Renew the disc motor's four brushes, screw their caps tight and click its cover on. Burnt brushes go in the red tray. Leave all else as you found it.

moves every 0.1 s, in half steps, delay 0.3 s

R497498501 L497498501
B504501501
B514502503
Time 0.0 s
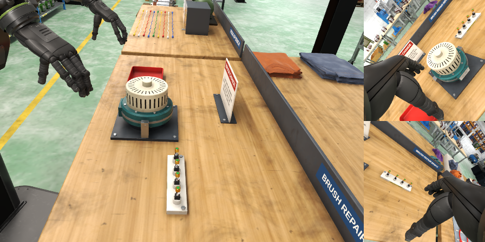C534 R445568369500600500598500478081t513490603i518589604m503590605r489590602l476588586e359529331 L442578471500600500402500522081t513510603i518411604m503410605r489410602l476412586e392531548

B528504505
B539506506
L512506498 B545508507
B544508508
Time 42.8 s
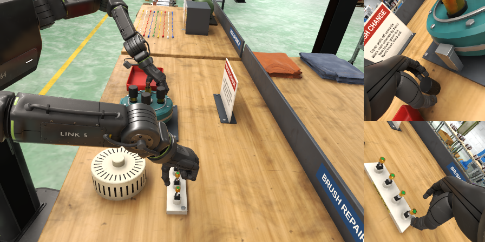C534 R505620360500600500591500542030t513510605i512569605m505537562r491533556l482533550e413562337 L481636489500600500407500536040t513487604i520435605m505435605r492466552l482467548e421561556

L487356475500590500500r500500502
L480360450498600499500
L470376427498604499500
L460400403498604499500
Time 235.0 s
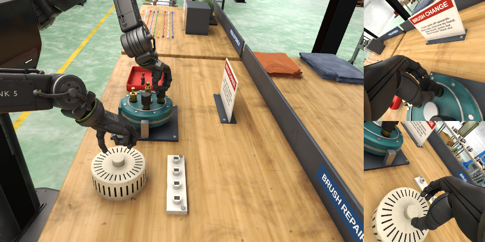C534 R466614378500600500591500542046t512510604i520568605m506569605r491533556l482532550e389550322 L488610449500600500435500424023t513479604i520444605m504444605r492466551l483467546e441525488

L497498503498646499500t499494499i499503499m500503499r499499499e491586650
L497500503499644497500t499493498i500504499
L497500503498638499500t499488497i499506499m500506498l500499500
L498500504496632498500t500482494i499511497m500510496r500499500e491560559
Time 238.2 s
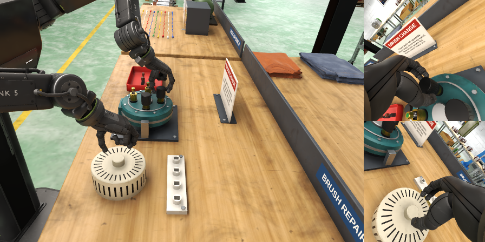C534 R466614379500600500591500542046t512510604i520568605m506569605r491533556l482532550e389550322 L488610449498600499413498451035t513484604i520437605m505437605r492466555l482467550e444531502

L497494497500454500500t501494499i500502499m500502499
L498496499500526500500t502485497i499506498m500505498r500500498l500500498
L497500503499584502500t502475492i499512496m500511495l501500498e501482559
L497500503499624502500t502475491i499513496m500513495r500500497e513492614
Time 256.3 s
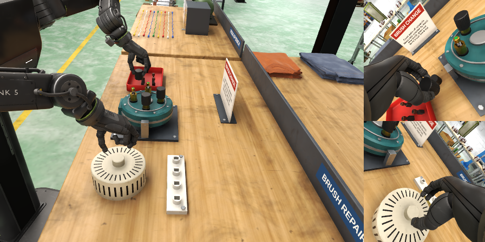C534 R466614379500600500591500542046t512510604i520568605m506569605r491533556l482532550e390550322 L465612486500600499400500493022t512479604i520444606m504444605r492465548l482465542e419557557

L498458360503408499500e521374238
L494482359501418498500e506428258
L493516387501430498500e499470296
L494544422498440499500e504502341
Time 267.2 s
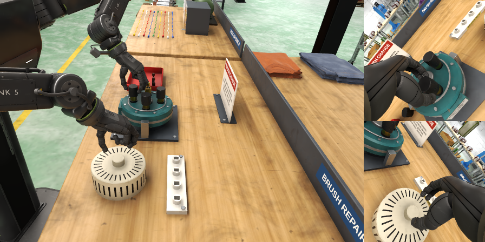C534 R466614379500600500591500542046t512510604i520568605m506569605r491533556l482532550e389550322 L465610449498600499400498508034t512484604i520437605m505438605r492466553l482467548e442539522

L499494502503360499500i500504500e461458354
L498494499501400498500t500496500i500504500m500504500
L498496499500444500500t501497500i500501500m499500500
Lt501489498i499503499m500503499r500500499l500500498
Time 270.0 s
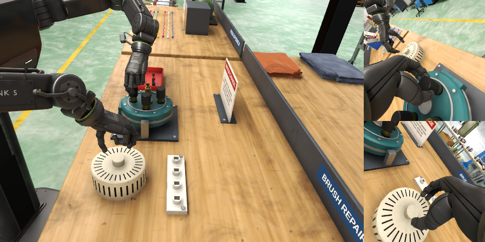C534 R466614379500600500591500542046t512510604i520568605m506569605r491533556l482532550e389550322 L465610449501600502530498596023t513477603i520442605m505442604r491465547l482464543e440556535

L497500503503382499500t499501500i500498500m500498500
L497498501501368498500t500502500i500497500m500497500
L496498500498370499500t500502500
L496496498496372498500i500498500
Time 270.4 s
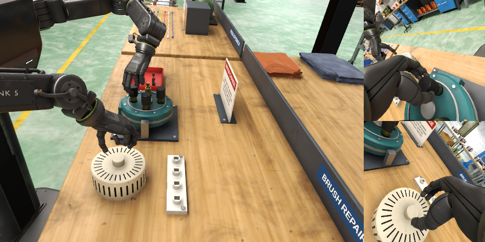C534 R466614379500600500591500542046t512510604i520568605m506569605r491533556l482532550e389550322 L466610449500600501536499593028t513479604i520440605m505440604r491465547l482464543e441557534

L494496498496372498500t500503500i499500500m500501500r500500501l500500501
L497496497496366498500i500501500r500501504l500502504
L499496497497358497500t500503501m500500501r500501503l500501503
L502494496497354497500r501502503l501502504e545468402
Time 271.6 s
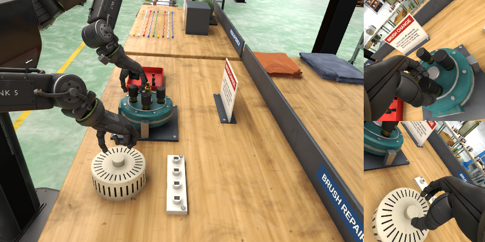C534 R466614379500600500591500542046t512510604i520568605m506569605r491533556l482532550e389550322 L465611449498600499408498460035t512485605i520437605m505437605r492467554l482467549e440525503

L498498499500480500500t502488497i500504498m500503498r500500499l501500498
L497500501500550500500t503480494i499508498m500507497r500500497
L498500504502604501500t503475491i499511497m500511496e496486557
L498498504500632500500r500500498l500500498e506496596
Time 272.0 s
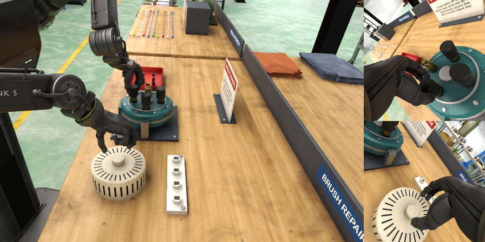C534 R466614378500600500591500542046t512510604i520568605m506569605r491533556l482532550e390549322 L465610449500600500458500409028t511482605i520442605m505442605r492466555l482467550e435518481

L497498503499644502500t502474491i499510497m500510496r500500498e517516631
L497500503499646502500r500500498l501500498e528552666
L497500501500648500500t501475491r500500498e532592693
L497498501498648499500t501476492m499510497r500500498l500500498e520624701
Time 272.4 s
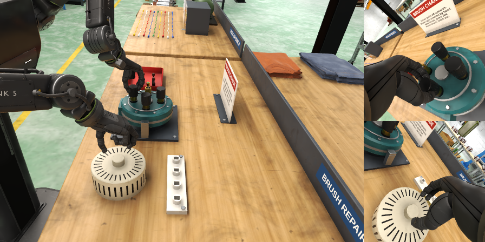C534 R465614378500600500591500542046t512510604i520568605m506569605r491533556l482532550e389550322 L465610449500600500425500433023t513479604i520444604m505444604r492466553l482467548e434516488

L498498504498646499500t500478493i498509498r500500498l500500498e500628682
L498500506498642499500m500510497r500499498e482608646
L498500506499638497500t500481494i498508498m500509497l500499498e476584605
L500500504496632498500t500484495m500508498r500499499
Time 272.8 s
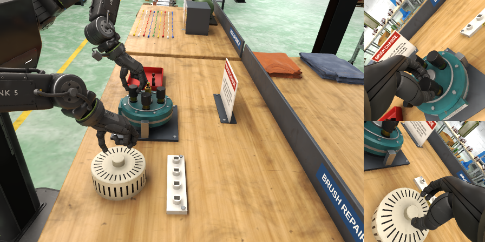C534 R466614379500600500591500542046t512510604i520568605m506569605r491533556l482532550e390550322 L465610448498600500400498500023t513478604i520444604m505443604r492466551l483467546e438527516

L501500503496628498500t499486496i499508498m500507498r500499499e496566542
L503500503496628498500t500485496i499509498m501509497l500499499e513586521
L501500503496634500500t500481494i499511497m500511496
L501500503495640502500t500479493i499512497r499499499
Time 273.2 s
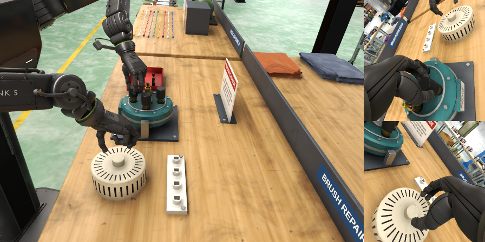C534 R466614379500600500591500542046t512510604i520568605m506569605r491533556l482532550e389550322 L465610449499600502438497579023t513477604i519442605m504442605r492466548l482466543e435542536

L499500502495642502500t500482494i499510497
L498500499495610502500t500493498i499504499m501504499r500499500
L497498501495562502500t500501500i499500500m501500500r501501501
L497498501497490501500t500501500i500498500m501499500e499498502
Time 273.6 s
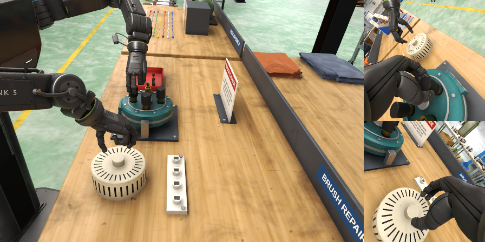C534 R465614379500600500591500542046t512510604i520568605m506569605r491533556l482532550e389550322 L465610449500600503497497600023t513477604i520442605m505442605r492465548l482465543e438555537

L498500504500430500500t499501500i500498500m500498500
L498500504501388498500t499502500i500498500m500497500e462462549
L497498501500370500500t500503500i500497500m500497500
L497496501498368499500i500497500m500497500
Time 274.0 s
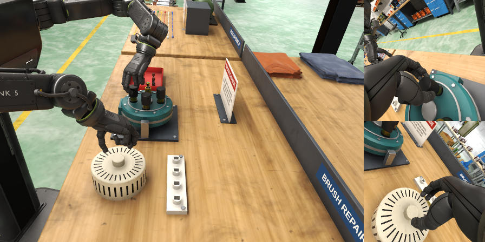C534 R466614379500600500591500542046t512510604i520568605m506569605r491533556l482532550e389550322 L465610449500600500549500587027t513480604i520441605m505441605r492465548l482465543e443560532

L496496498496372500500
L494496498496372498500t500502500m500501500l500501501e497478497
L497496497496368498500t500502500i500501500m500501500r500501503l500501503
L499494497497364497500e533486442
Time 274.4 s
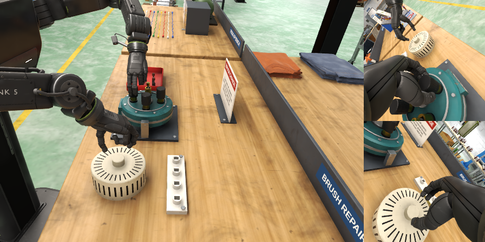C534 R466614379500600500591500542046t512510604i520568605m506569605r491533556l482532550e389549322 L466611449500600502483498599033t513482604i520437605m505437605r492465548l482465543e436552539

L502496496497362497500l501502503e541456411
L502496496499362497500r499500502l501501504e539418375
L501496498502362496500e525388346
L500496500503362497500r500500502e504374324
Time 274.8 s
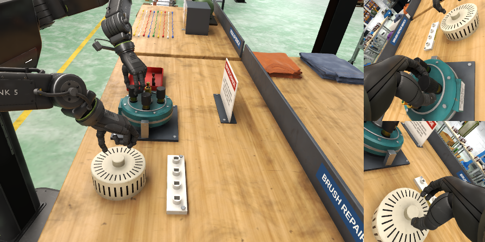C534 R466614379500600500591500542046t512510604i520568605m506569605r491533556l482532550e390550322 L465611449498600502428498569035t513484604i520437605m505437605r492466550l482466544e437549537

L499496502503360497500r500500502l500500502e480378314
L500496504503360497500e465400319
L500494504503360497500r500500502e461430334
L499494502503360499500t500496500i500504500m500504500e465460355
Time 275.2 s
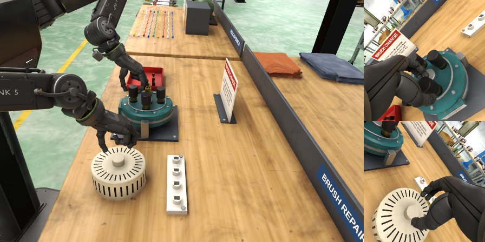C534 R466614379500600500591500542046t512510604i520568605m506569605r491533556l482532550e390550322 L465611449498600499401498488035t513484604i520437605m505437605r492466553l482467549e442533515

L497496501503362499500e470482375
L496498498500390500500t500499500i500504500m500504500e477496406
L496498498500432500500t500499500i500499500m500499500
L498498499t501491498i499502499m500502499r500500499l500500499
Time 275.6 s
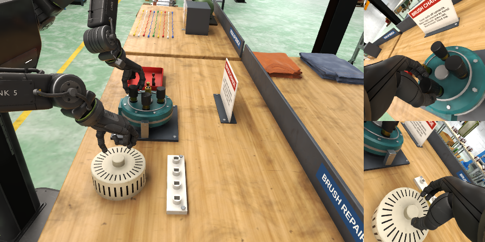C534 R466614379500600500591500542046t512510604i520568605m506569605r491533556l482532550e389549322 L465610449500600500439500421033t513484604i520438605m505438605r492466555l482467550e437519488

Lt502481496i499507499m500507498r500500498l500500498
Lt503474492i499512497m499512496r500500497l501500498
Ll501500498
L498500504500510500500t503473490i499512497m500512496r500500498l501500498
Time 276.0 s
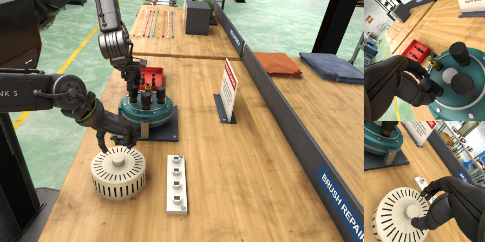C534 R466614378500600500591500542046t512510604i520568605m506569605r491533556l482532550e389550322 L465610449500600500483500401028t512481604i520441605m505441605r492466555l482467550e434518476

L498500504500550500500t503472489i498513496m500513495r500500498l500500498
L498500504500596500500t503471489r500500498l500500498
L498500504499628502500t503473490i498512497m500512496r500500498l500500498e500480572
L498500504499642502500t502477492i499509497m500509496r500500498e523506616
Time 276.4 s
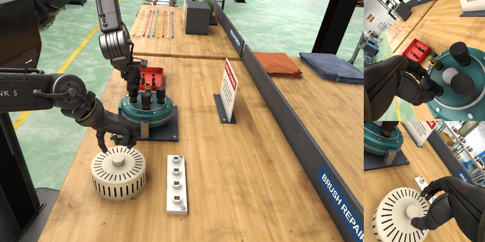C534 R466614379500600500591500542046t512510604i520568605m506569605r491533556l482532550e389550322 L465610449500600500483500401023t513479604i520443605m505443604r492466552l483467547e434518476

L498500504500646500500t501482495i499507499m500507498r500499498l500499498e528522640
L499500502498648499500t499487497i499505499m500504499e532546663
L497500501498648499500t499490497i499503499m500502499e529580684
L496500500498648499500t498492498i500501499m500501499r499499499l500499499e523616698
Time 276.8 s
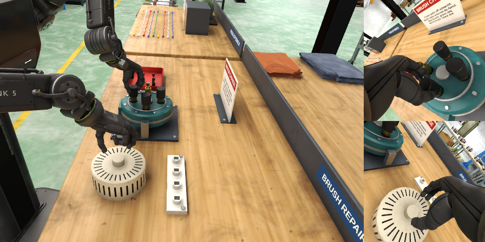C534 R465614378500600501591500542046t512510604i520568605m506569605r491533556l482532550e390549322 L465610449499600500430500429023t514479604i520444605m505444605r492466549l482467545e433516486

L497500503498646499500t498494499m500501500e504628688
L498500506498644499500t499489497i499505499m500505499r499499500l500499500e484614658
L498500504498640499500t501479493i498511497m500511496l500500501e476592620
L498500504496634498500t502472489i498515496m500515494
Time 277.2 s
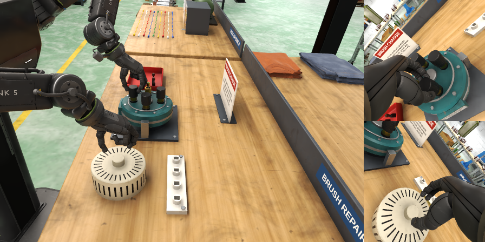C534 R466614379500600500591500542046t512510604i520568605m506569605r491533556l482532550e390550322 L465610449498600501400498494024t513479604i520443605m505443605r492466548l482466544e438526514

L500500504496628498500i498516495
L501500503494622498500m500516494r500499499l500500499
L502498501494622498500
L501498503496630500500t501475491i498515496m500515495e534568480
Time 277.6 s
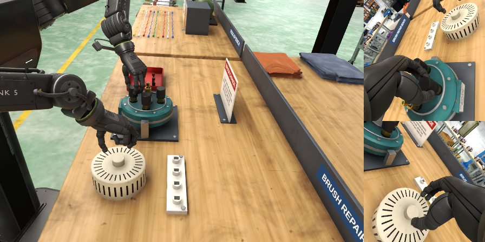C534 R466614379500600500591500542046t512510604i520568605m506569605r491533556l482532550e389550322 L465611449498600502427497569023t513477604i520442605m505442605r491465548l482465544e436542536

L499500502495638502500t500478492i499513497m500513496
L499500502497646503500t500481493i499512497m499511496e553548431
L497500501495630502500t500488497i499507499m500507498
L497498501497588503500t500498500i499501500m500502500
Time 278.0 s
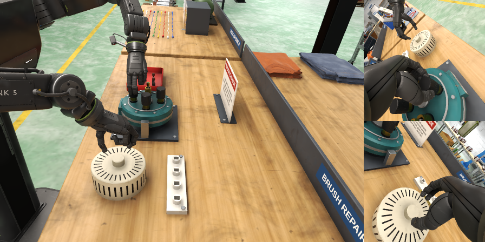C534 R466614379500600500591500542046t512510604i520568605m506569605r491533556l482532550e389550322 L465611449500600502498498600023t513477604i520442605m505442605r491464547l481465543e437550537

L497498501497526501500t500501500i499499500m501500500
L497500501500456500500t500501500i500498500m500499500e485492526
L497500503501402498500t500501500i500498500m500498500
L497500503501370498500t500502500i500498500m500497500e453460565
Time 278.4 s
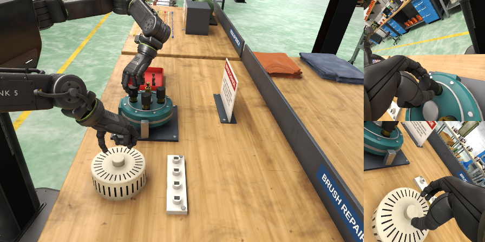C534 R466614379500600500591500542046t512510604i520568605m506569605r491533556l482532550e389550322 L465610449500600500565500576025t513478604i520441605m505441605r491464547l481465543e445557527

L497498501498362499500t500503500i500497500m500496500
L498496499496368498500i500497499m500497499e458422528
L496496498496380498500e470430509
L494496500498384499500t500502500i500499500m500501500r500500501l500501502e487464501
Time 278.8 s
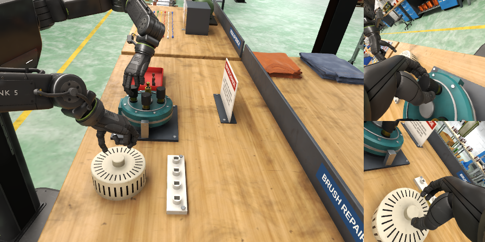C534 R466614379500600500591500542046t512510604i520568605m506569605r491533556l482532550e389550322 L465611449500600502531498595029t513480604i520438606m506438606r491464547l481465543e440554534

L494496498497380501500t500502500i500501500r500502505l501501504
L499496497496372498500r500501503l500500503
L503494497495364496500i500501500r500501505l500500502
L502496496498358495500r500501504l500500501e544470406
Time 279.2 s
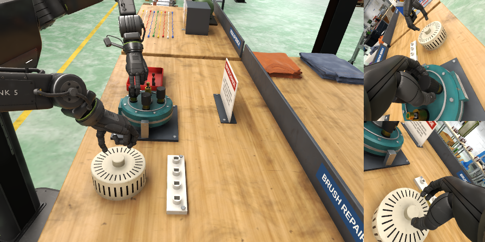C534 R466614379500600500591500542046t512510604i520568605m506569605r491533556l482532550e389550322 L465611449499600502460498592035t513483604i520436605m506436605r491464547l481466543e435544538

L500496496500356496500l501500501e537428366
L499496497502354496500l501500501e519394330
L500496500503354497500r500500501l500500501e493380310
L498496504503352497500l500500501e471390306
